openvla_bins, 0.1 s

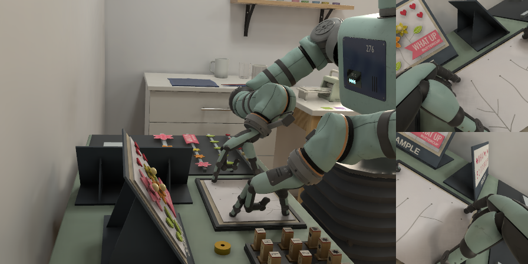R 85 102 927, 0 100 -8, -99 -1 -17, 61, tips 13 -11 103, 13 89 103, 5 37 62. L 111 146 769, -10 82 57, 99 1 16, 61, tips 13 11 103, 13 -88 104, 5 -37 62. Base. Camera 1152, 5 -96 -26

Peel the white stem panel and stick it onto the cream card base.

128 128 128 128 128 128 193 128 128 128 128 128 128 128 128 128 128 128 128 128 128 128 190 128 128 128 128 128 128 128 128 128 128 128 128
